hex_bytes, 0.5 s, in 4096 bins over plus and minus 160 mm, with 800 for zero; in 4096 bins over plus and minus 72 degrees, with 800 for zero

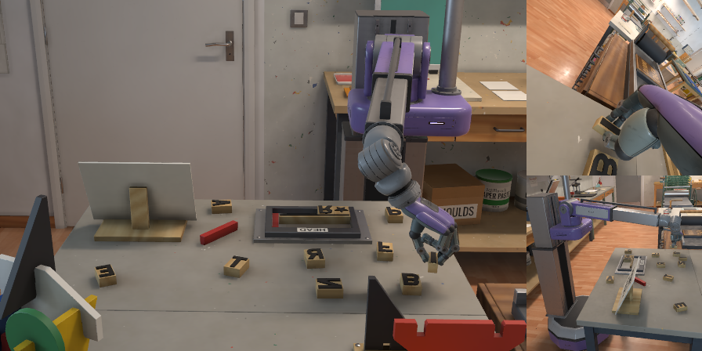R 339 611 1208, 2 100 -1, 97 -3 -23, 13, tips 15 34 121, 24 62 123, 7 62 122, -8 29 69, -17 30 59. Base. Camera 673, 0 34 94, 100 0 0

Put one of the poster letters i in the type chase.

C4130E7508077FF791FFF8008008008008008008008008008028017D07F980C7E3800800800
